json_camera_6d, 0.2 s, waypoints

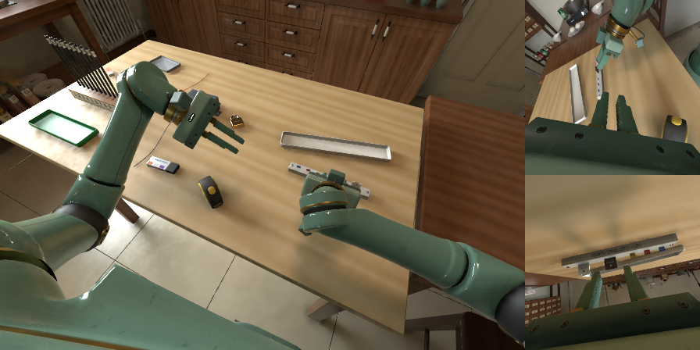R 176 14 569, 35 -23 91, -90 -34 26, 38. L -59 -69 511, 81 49 33, -55 83 12, 14. Base. Camera 523, 0 -60 -80
{"right": {"position": [0.176, 0.014, 0.569], "rotation": [-0.252, 0.910, 0.328, -0.902, -0.344, 0.261], "gripper": 0.038}, "left": {"position": [-0.059, -0.069, 0.511], "rotation": [0.214, 0.280, -0.936, -0.548, 0.827, 0.122], "gripper": 0.014}, "base": [0.000, 0.000, 0.000]}

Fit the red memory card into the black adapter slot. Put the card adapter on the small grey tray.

{"right": {"position": [0.176, 0.014, 0.568], "rotation": [-0.252, 0.910, 0.329, -0.902, -0.344, 0.259], "gripper": 0.038}, "left": {"position": [0.004, -0.071, 0.529], "rotation": [0.290, 0.109, -0.951, -0.544, 0.836, -0.071], "gripper": 0.014}, "base": [0.000, 0.000, 0.000]}
